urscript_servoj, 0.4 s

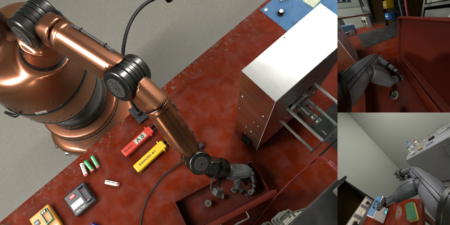R joints -8 34 -6 141 -6 -79 79, 504 -81 326, 68 73 0, 73 -68 -11, 81, tips 13 -10 103, 18 89 104, 3 90 105, -11 90 102. L joints 62 70 13 48 65 -30 -15, 413 791 34, 56 34 -76, 52 -86 0, 4, tips 14 -27 105, 14 -50 106, 5 -37 56, -8 -35 50. Torso joints 176. Camera 541 716 1102, -32 -17 -93, -9 98 -15
servoj([-0.1445, 0.5989, -0.1059, 2.4684, -0.0993, -1.3791, 1.3805]) # right
rq_move(0) # right
set_thumb([0.013, -0.010, 0.103]) # right
set_index([0.018, 0.089, 0.104]) # right
set_middle([0.003, 0.090, 0.105]) # right
set_ring([-0.011, 0.090, 0.102]) # right
servoj([1.0816, 1.2241, 0.2294, 0.8346, 1.1284, -0.5233, -0.2631]) # left
rq_move(242) # left
set_thumb([0.014, -0.027, 0.105]) # left
set_index([0.014, -0.050, 0.106]) # left
set_middle([0.005, -0.037, 0.056]) # left
set_ring([-0.008, -0.035, 0.050]) # left
set_torso([0.176])

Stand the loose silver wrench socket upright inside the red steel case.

servoj([1.0815, 1.2274, 0.2296, 0.8306, 1.1308, -0.5227, -0.2662]) # left
rq_move(218) # left
set_thumb([0.014, -0.020, 0.105]) # left
set_index([0.013, -0.057, 0.106]) # left
set_middle([0.005, -0.037, 0.057]) # left
